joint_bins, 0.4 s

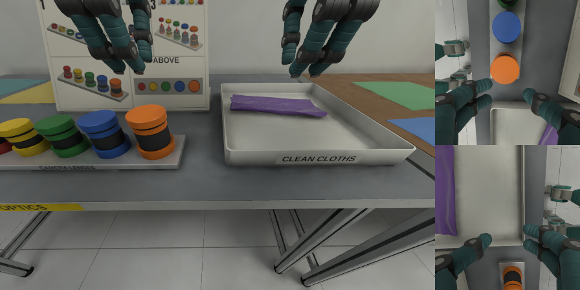R joints 93 54 -59 118 92 -99 -96, 404 -101 162, 1 0 -100, -100 -1 -1, 40, tips 0 -29 145, 12 28 146, -12 28 147. L joints 93 53 -58 118 -88 100 85, 403 102 166, 1 0 -100, 100 0 1, 39, tips 0 29 146, 12 -28 146, -12 -28 147. Torso joints 446. Base. Head 0 40. Camera 190 0 196, 77 0 -64, 0 -100 0

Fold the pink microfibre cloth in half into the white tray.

128 128 128 128 128 128 128 81 128 128 128 128 128 128 128 128 128 128 128 128 128 128 128 128 82 128 128 128 128 128 128 128 128 128 128 126 173 128 128 128
